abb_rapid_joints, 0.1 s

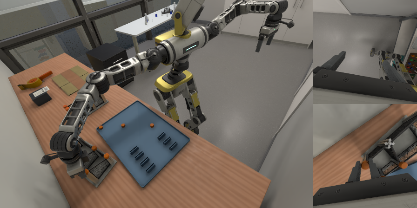R joints 49 94 -57 53 -92 80 58, 253 -759 957, -2 -18 -98, -99 14 0, 24. L joints 39 103 -24 116 106 -99 21, 300 431 1069, 0 0 -100, 0 -100 0, 110. Torso joints 417. Base. Camera 676 -583 1551, -63 34 -70, 58 80 -13
T_ROB_R: MoveAbsJ [49.0,94.3,-56.9,52.9,-91.6,79.9,58.3], vmax, fine, tool0;
T_ROB_R: g_MoveTo 23.9;
T_ROB_L: MoveAbsJ [38.9,102.5,-24.1,116.4,105.7,-99.2,21.2], vmax, fine, tool0;
T_ROB_L: g_MoveTo 110.0;
Set_torso [416.9];
Set_base [0.0,0.0,0.0];

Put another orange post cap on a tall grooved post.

T_ROB_R: MoveAbsJ [49.0,94.2,-57.0,52.9,-91.5,79.8,58.3], vmax, fine, tool0;
T_ROB_R: g_MoveTo 0.0;
T_ROB_L: MoveAbsJ [38.9,102.4,-24.0,116.4,105.7,-99.3,21.3], vmax, fine, tool0;
